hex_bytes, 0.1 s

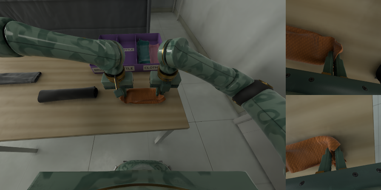R 79 380 254, -5 100 0, 100 5 1, 11. L -91 381 249, 3 100 1, -100 3 -3, 4. Base. Head 0 57. Camera 400, 0 84 54, 100 0 0

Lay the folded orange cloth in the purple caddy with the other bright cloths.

8167FC79A800800800F207E97FB7A2800800800FFF800800800800800
